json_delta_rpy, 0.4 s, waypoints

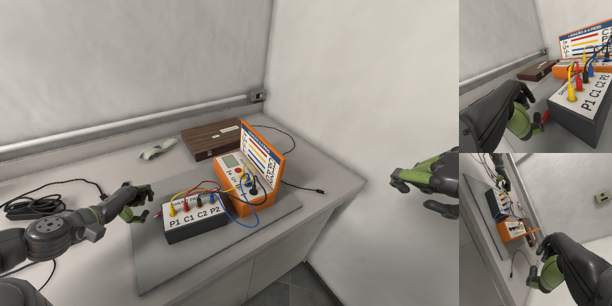R 385 -197 1191, 48 12 -87, 25 93 27, 14, tips 17 27 106, 17 68 108, 6 44 74, -10 40 66, -21 39 60. L 330 357 975, 44 -34 -83, -90 -19 -40, 12, tips 17 -28 107, 17 -66 108, 7 -44 74, -10 -40 66, -22 -39 60. Base. Camera 101 29 1440, 74 26 -63, 33 -94 0

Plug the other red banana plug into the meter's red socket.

{"right": {"position": {"x": 0.4, "y": -0.2, "z": 0.1}, "grip": 0.15, "thumb": {"thumb_x": -0.2, "thumb_y": -0.3, "thumb_z": 0.4}, "index": {"index_x": -0.3, "index_y": -0.2, "index_z": 0.0}, "middle": {"middle_x": 0.0, "middle_y": 0.3, "middle_z": -0.6}, "ring": {"ring_x": -0.1, "ring_y": 0.0, "ring_z": -0.8}, "little": {"little_x": 0.2, "little_y": -0.1, "little_z": 0.0}}, "left": {"position": {"x": 12.3, "y": 0.4, "z": -43.1}, "rotation": {"roll": -13.6, "pitch": 15.2, "yaw": 10.8}, "thumb": {"thumb_x": 0.0, "thumb_y": 0.1, "thumb_z": 0.0}, "index": {"index_x": 0.0, "index_y": 0.4, "index_z": -0.2}, "middle": {"middle_x": 0.0, "middle_y": -0.2, "middle_z": 0.0}, "ring": {"ring_x": 0.0, "ring_y": 0.1, "ring_z": 0.0}, "little": {"little_x": 0.3, "little_y": 0.0, "little_z": 0.0}}}
